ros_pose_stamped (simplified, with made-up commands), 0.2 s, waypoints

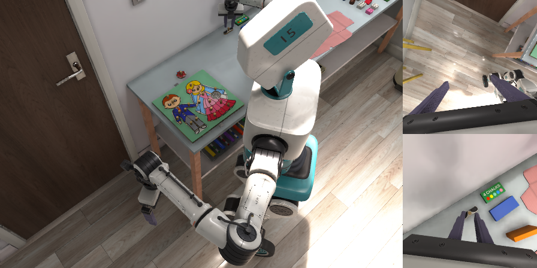R 395 -761 58, 9 -32 -94, -96 -28 0, 27. L 349 404 267, 0 0 -100, 0 -100 0, 128. Base. Camera 84 754 1304, 17 -52 -84, -96 -28 -2
right_pose: {position: {x: 0.3954, y: -0.7608, z: 0.0584}, orientation: {x: 0.790, y: -0.590, z: 0.132, w: 0.101}}
right_gripper: {position: 0.0271}
left_pose: {position: {x: 0.3489, y: 0.4044, z: 0.2667}, orientation: {x: 1.000, y: 0.000, z: 0.000, w: 0.000}}
left_gripper: {position: 0.1280}
base: {forward: 0.0000, left: 0.0000, turn_left: 0.000}

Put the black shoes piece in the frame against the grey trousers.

right_pose: {position: {x: 0.3975, y: -0.7698, z: 0.0536}, orientation: {x: 0.790, y: -0.588, z: 0.136, w: 0.102}}
left_pose: {position: {x: 0.3490, y: 0.4045, z: 0.2665}, orientation: {x: 1.000, y: 0.000, z: 0.000, w: 0.000}}
base: {forward: 0.0002, left: 0.0002, turn_left: -0.001}
